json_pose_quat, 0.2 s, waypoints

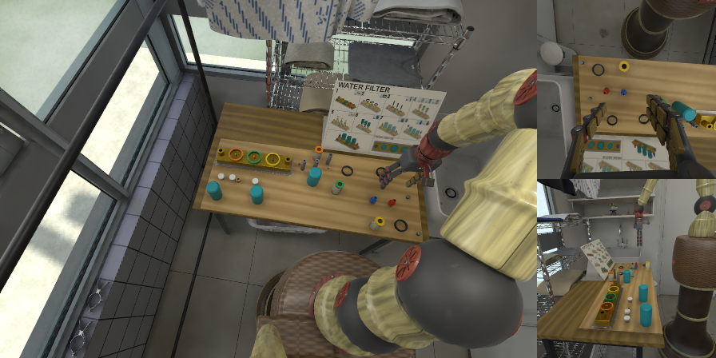R 441 -231 270, 0 1 -100, 0 100 1, 80. Base. Camera 39 192 1070, 44 2 -90, 5 -100 0
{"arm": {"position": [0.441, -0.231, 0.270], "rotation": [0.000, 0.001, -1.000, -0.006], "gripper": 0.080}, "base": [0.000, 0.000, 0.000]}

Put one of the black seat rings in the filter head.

{"arm": {"position": [0.414, -0.276, 0.261], "rotation": [0.002, 0.001, -1.000, -0.001], "gripper": 0.067}}
